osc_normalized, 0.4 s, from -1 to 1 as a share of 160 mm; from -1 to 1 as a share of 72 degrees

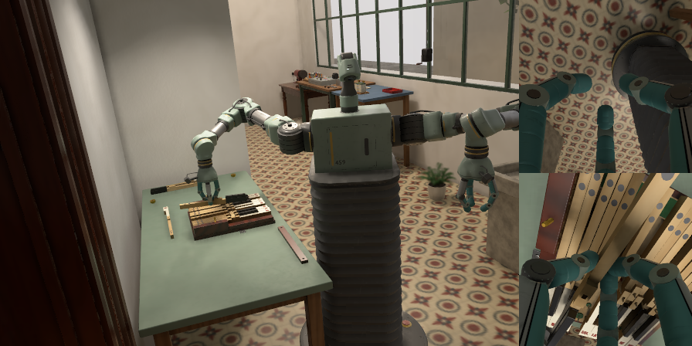R 1 -587 121, 5 -1 -100, -95 -30 -5, 6, tips 0 -15 146, 6 7 143, -5 7 143. L 370 331 220, 0 0 -100, 52 -85 0, 31, tips 0 24 147, 20 -12 147, -21 -12 147. Base. Camera 1597 -23 771, -93 -20 -31, -17 98 -12

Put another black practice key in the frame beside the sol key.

[-0.194, 0.036, -0.014, -0.001, 0.000, 0.049, 1.00, 0.000, 0.000, 0.000, 0.000, 0.000, 0.000, 0.000, 0.000, 0.000, 0.004, 0.001, -0.002, 0.000, 0.000, 0.000, 0.56, 0.000, 0.000, 0.000, 0.000, 0.000, 0.000, 0.000, 0.000, 0.000, 0.000, 0.000, 0.000]
